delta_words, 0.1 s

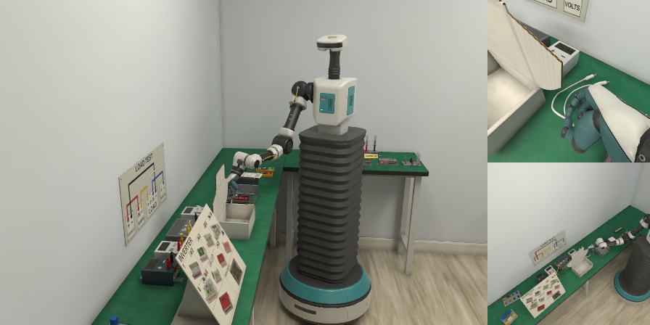R -74 858 2121, 24 87 -43, -97 20 -14, 0, tips 18 38 107, 20 51 108, 6 45 63, -11 43 56, -22 41 51. Base. Camera 920, 0 30 96, 100 1 0

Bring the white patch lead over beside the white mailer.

R right 25 down 19 near 9 tipaway 1 ccw 3 tipright 1 open 1t501506497i501493496m500500500r500500500l501500501 B500500500
